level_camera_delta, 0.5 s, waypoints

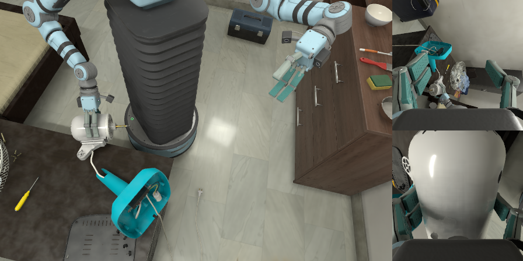R -326 899 475, 6 80 -60, -9 60 79, 105. L 244 465 387, -63 38 -68, -37 -92 -17, 96. Camera 966, 7 88 48, 100 -9 0

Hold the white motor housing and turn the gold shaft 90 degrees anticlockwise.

R462503459500493500490 L500499501
